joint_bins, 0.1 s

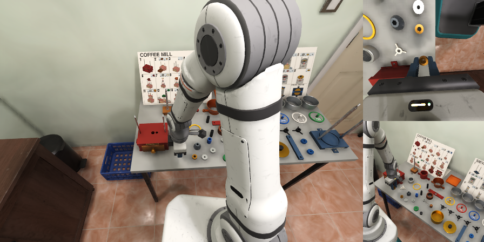R joints -34 21 137 0 21 116, 352 194 80, 0 0 -100, -99 -14 0, 23. Torso joints 485. Base. Camera 0 157 731, 63 5 -78, 8 -100 0

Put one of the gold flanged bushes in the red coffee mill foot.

126 120 121 128 143 130 30 128 128 128 128
